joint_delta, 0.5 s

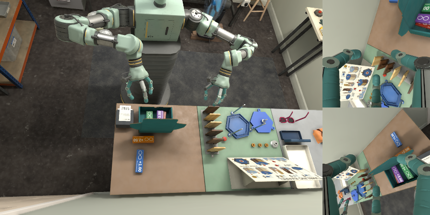R joints 122 41 -99 120 -127 82 46, 547 -119 489, 67 20 -71, -69 -19 -70, 92, tips 0 -54 147, 47 27 147, -46 27 146. L joints 83 62 -60 120 -135 90 -109, 555 270 421, 66 -24 -71, -62 -70 -34, 68, tips 0 42 147, 37 -21 146, -37 -21 147. Torso joints 425. Base. Camera 933 -185 1304, -36 17 -92, 9 99 14

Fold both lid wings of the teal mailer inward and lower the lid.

R372581583347775359214460t500520500i481489500m519488500 L495441503409535561607473t500485499i486508499m516509498 B500500500
